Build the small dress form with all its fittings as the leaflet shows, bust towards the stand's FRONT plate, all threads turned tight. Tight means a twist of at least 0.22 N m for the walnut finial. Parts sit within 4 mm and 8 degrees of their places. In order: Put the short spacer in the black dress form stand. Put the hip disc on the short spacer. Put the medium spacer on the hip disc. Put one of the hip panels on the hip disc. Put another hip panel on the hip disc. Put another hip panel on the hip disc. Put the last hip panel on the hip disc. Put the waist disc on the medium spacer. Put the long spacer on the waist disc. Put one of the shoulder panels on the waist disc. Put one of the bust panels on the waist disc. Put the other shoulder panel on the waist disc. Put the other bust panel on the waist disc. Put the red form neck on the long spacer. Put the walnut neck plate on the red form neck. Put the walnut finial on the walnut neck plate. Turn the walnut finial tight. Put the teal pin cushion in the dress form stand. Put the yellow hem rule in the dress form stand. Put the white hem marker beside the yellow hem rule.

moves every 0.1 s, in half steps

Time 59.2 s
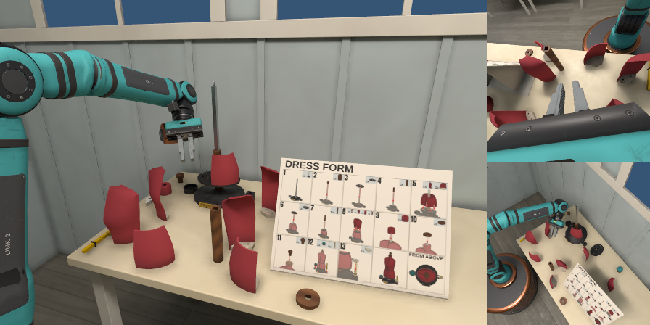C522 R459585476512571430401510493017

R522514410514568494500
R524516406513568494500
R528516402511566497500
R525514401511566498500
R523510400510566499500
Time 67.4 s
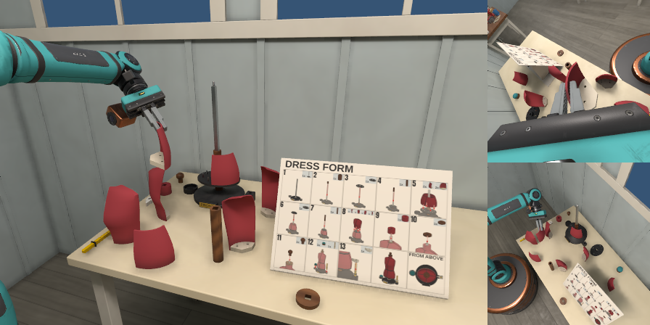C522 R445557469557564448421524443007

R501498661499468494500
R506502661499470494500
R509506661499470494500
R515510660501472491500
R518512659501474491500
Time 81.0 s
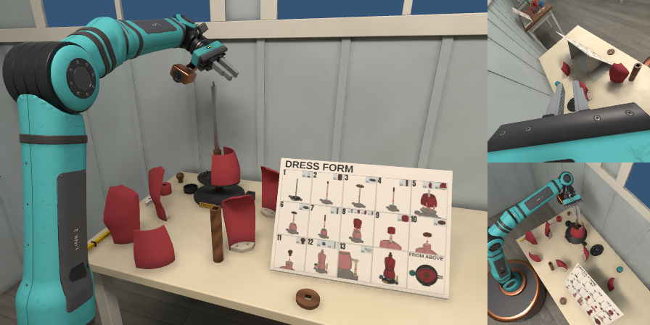C522 R495527507571557459438525426017

R490514482504508501500
R481534466509518501500
R466560444515534501500
R459578432518544502500
R452590422523552504500
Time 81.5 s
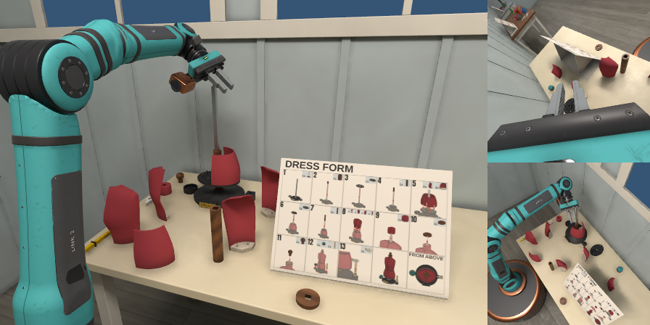C522 R490537498563561451425531441017

R449596418527556505500
R445598414529558507500
R442604413529558508500
R439606413526558509500
R439606413520560509500
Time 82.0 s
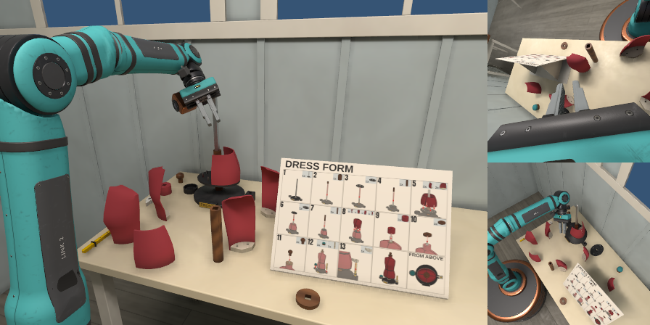C522 R479559481538573443408534483017

R439600415515562508500
R438596420510564507511
R440588422506564505500
R438584423503564502500
R438580424502564501500
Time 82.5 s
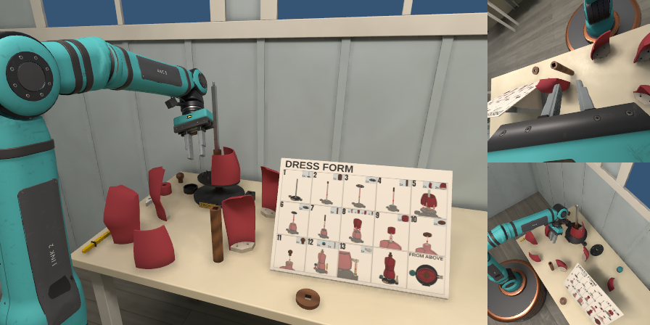C522 R466579464508578437409532528028

R437576427500564500500
R436572428498564499500
R437570430498564502500
R436570428496564504500
R433568429496564506500
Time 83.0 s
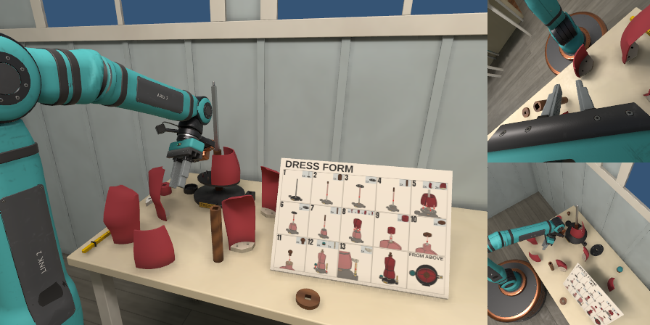C522 R453595449478576439431532565028

R434564431495560508500
R437558434494554511500
R446552443493546512500
R455544449492538512500
R467532463494526510500
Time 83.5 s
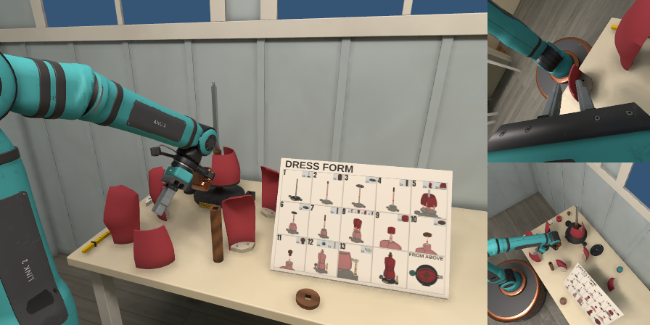C522 R441607437452570448456532584028

R475522473495518507500
R485512483
R491506489499506503500
hold
hold
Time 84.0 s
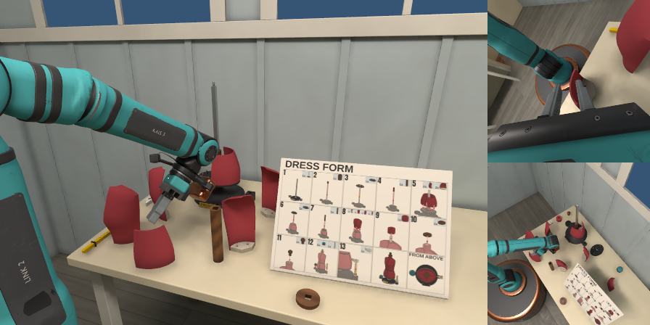C522 R439610434446568450461532586028

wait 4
R502500499
hold
hold
R499498498
hold
hold
R497514492
R497532485
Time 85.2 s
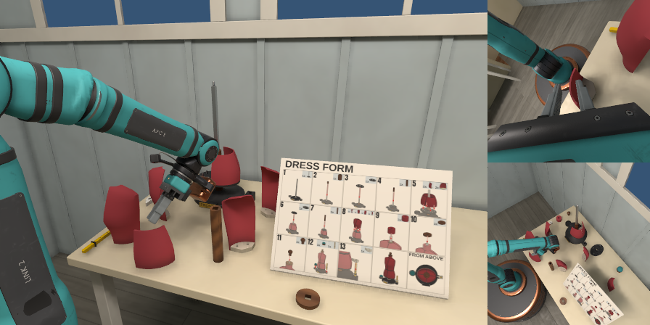C522 R439610434446568450461532586028

R495546479
R494546477
R495536482
R495526486
R497514492
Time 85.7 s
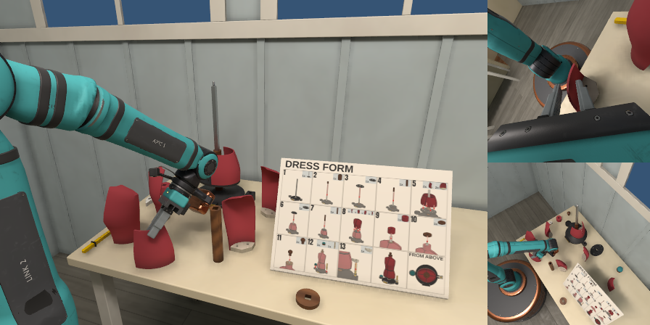C522 R438619431446568450461532586028

R498508494
hold
hold
hold
R499498498500500500472
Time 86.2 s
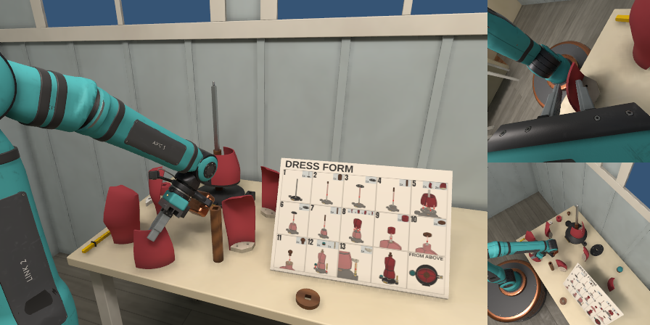C522 R438620430446568450461532586028

hold
hold
hold
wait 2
R500484500502498499500
R502470503502496499500
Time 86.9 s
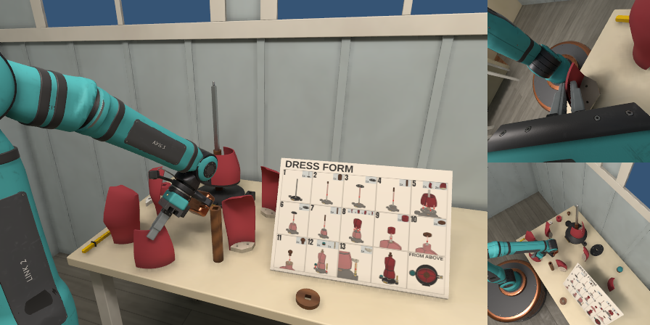C522 R438619430446568450460532586009

R509462520502484499500
R519464538501472502500
R529464562501454502500
R538460578503444501500
R543456588504436500500
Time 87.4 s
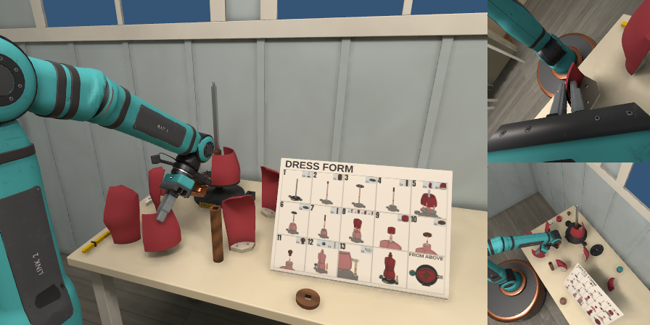C522 R443611441462569439439531573009

R545456592504434500500
R543456593504434499500
R540456594502434500500
R536458595502434498500
R533460594502434500500
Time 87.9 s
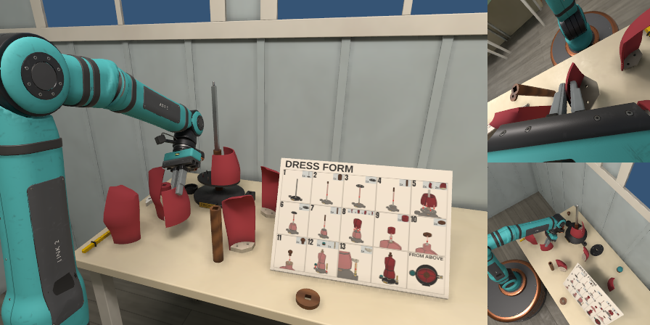C522 R452603461494570429412530537009

R528462595502434500500
R523462594502434500500
R517464594502432499500
R513468593501432498500
R506472593500432500500
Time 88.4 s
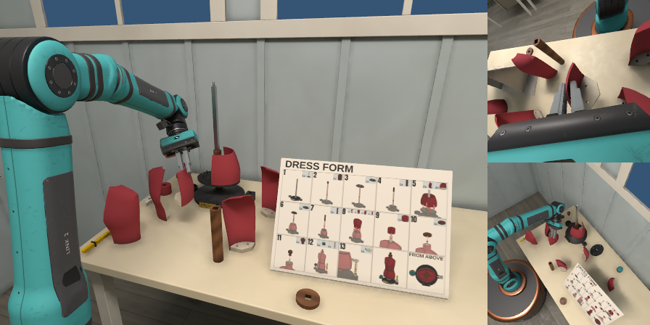C522 R457596481528571436405529491009

R501476594500432500500
R496478597502434501500
R494482598501434501500
R492486599501434502500
R493488598501432502500
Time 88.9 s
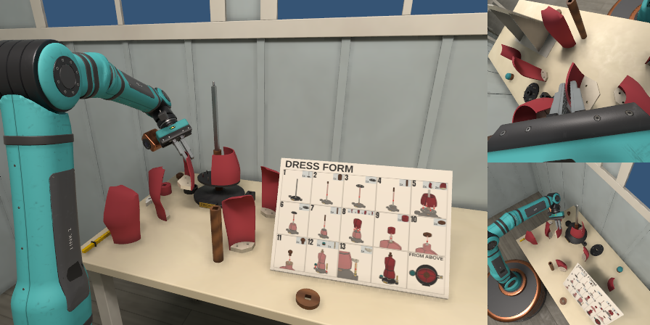C522 R456592502554572456420528448009

R493488598503432501500
R495490596503432501500
R498492595504432501500
R500494592504432501500
R504496588504432502500
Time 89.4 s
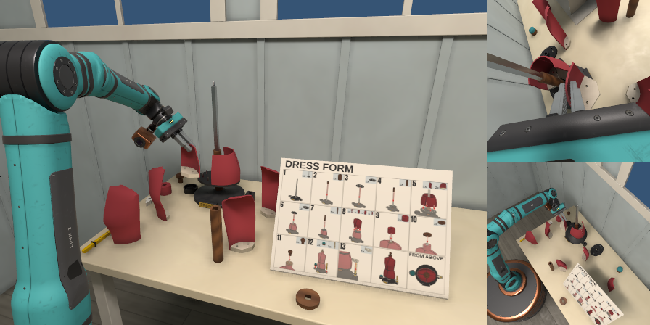C522 R456591522568572487453529416009

R509496584504432500500
R516498578504432498500
R521498571505432497500
R530500561505432497500
R537500552506432496500
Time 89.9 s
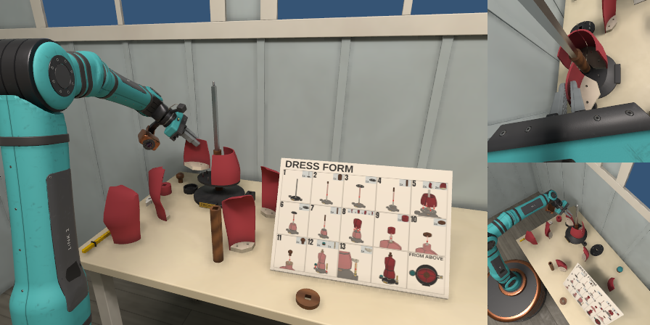C522 R460591538567571522499531405009

R541502542505436496500
R544504534503440495500
R541504526502448494500
R537504516504458496500
R525510507503472497500
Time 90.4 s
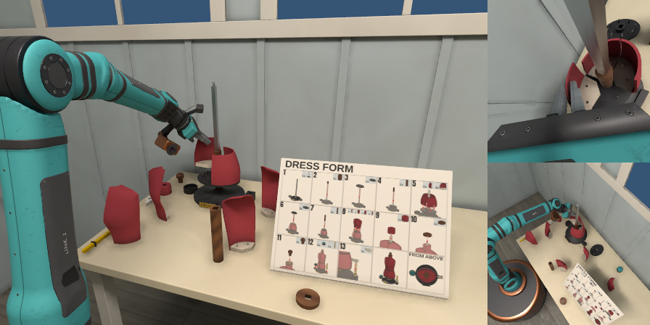C522 R468592545555568548536532412009

R514514502502484499500
R507514500
R502510499
R501504497
hold
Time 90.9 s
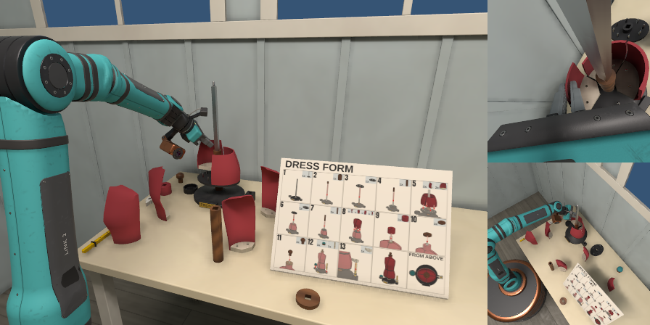C522 R469595546553568550540532414009

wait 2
R499498496
R501502494
R504504492
R504506492503500501500
R504506492
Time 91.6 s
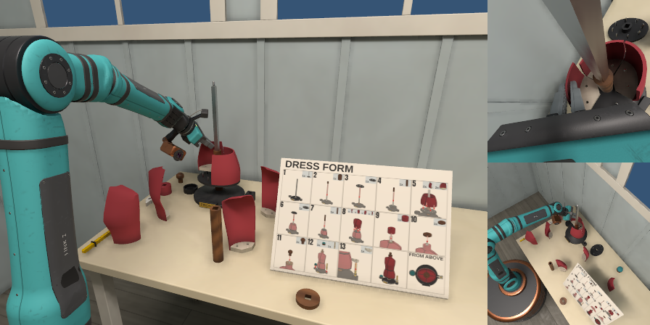C522 R470596545553568551540533414009

R501508494
R499510496
R498510497
R499510498
R499510498
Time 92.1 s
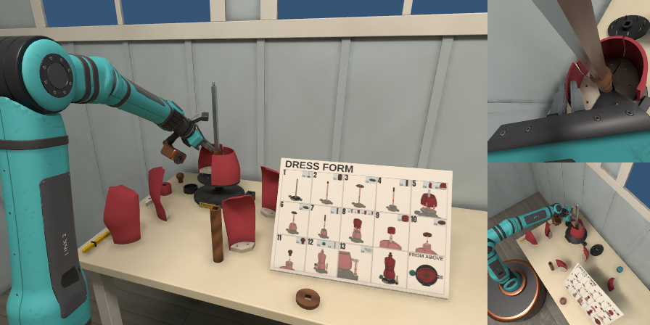C522 R470598544553567551540533415009

R499510498
R499510498
R499508498
hold
hold
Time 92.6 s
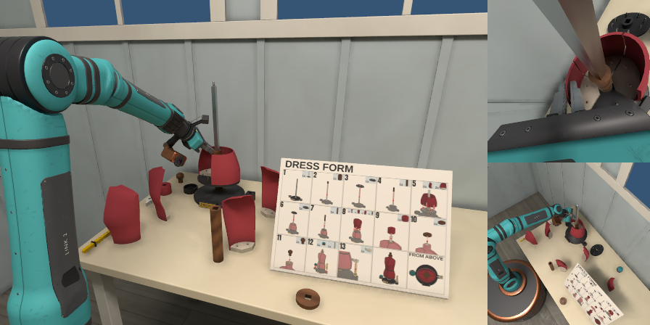C522 R470601545553568551540533415009

hold
R501498497500498500510
hold
hold
hold
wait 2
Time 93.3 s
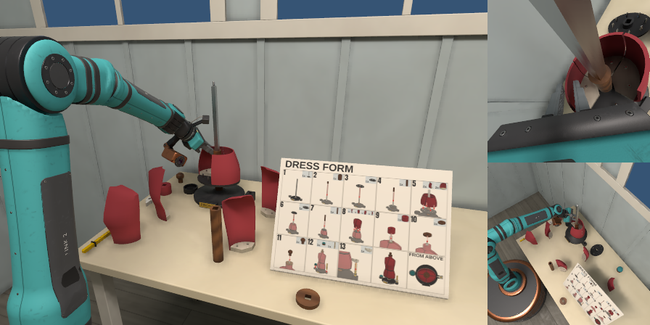C522 R470601544553568552541533415019

R486482486
R475466473500502500500
R474456457
R483456446497504499500
R506456423493508500500
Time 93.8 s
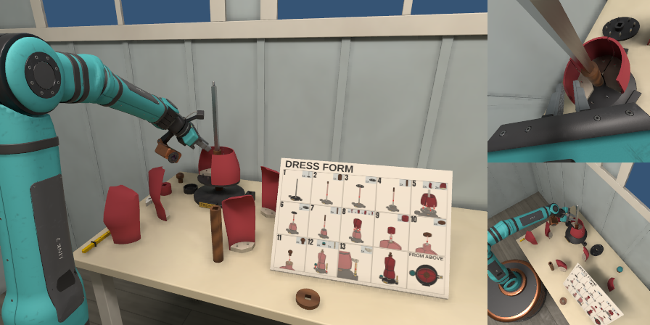C522 R467595538554568550540532414019

R527454399488514501500
R558452378486520500500
R582456373483526500500
R609470383478530502500
R628484397477532502500
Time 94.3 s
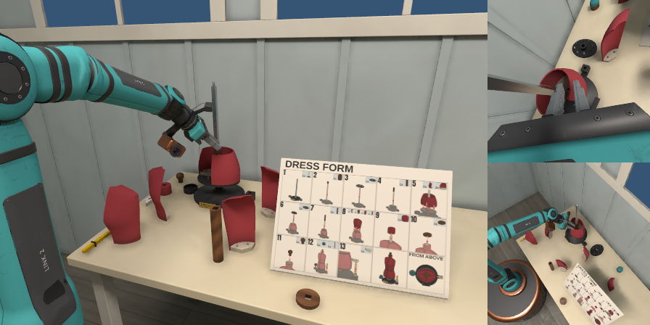C522 R482586514559573534526522406019

R641496412477532503500
R648504425478532504500
R653510436479532504500
R655516445479532505500
R656520450481532505500
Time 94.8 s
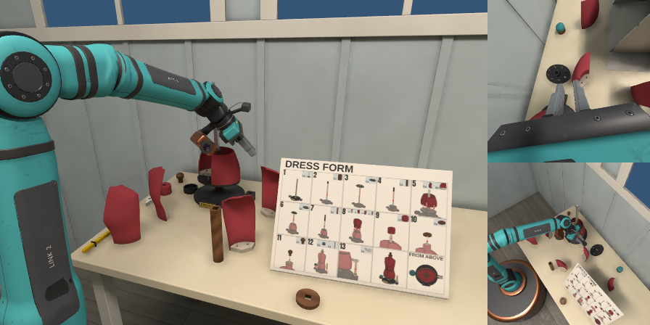C522 R512588500561579509504508400019

R657524453482532505500
R657526455481534505500
R656528455481536506500
R654530455480538505500
R652532452481538503510
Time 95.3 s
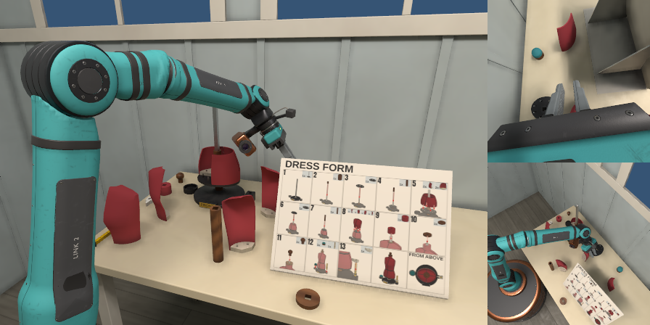C522 R545594491556582484479495402021

R650534451482536499500
R649536450482536498500
R650538448481536496500
R649538448483536495500
R644538450484536494500
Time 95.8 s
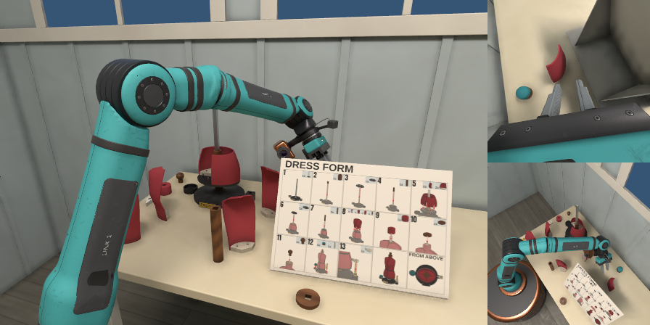C522 R575602481549578460455483412029

R636536452483534495500
R619532457485532496500
R599526464487528498500
R573518472489520498500
R547512480492514499500
